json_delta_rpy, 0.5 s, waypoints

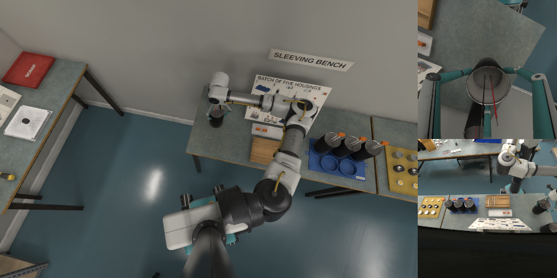R 562 -199 144, 0 0 -100, 54 84 0, 83, tips 0 -46 199, 42 24 199, -42 25 199. Base. Camera 38 -20 1158, 35 -9 -93, -24 -97 0

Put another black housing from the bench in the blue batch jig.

{"arm": {"position": {"x": -151.6, "y": -159.8, "z": 26.7}, "rotation": {"roll": 0.0, "pitch": 0.4, "yaw": -6.7}, "grip": 0.39, "thumb": {"thumb_x": 0.0, "thumb_y": 19.5, "thumb_z": -2.8}, "index": {"index_x": -28.1, "index_y": -16.7, "index_z": -5.9}, "middle": {"middle_x": 28.3, "middle_y": -15.9, "middle_z": -5.7}}, "base": {"forward": -0.1, "left": 0.1, "turn_left": 0.0}}
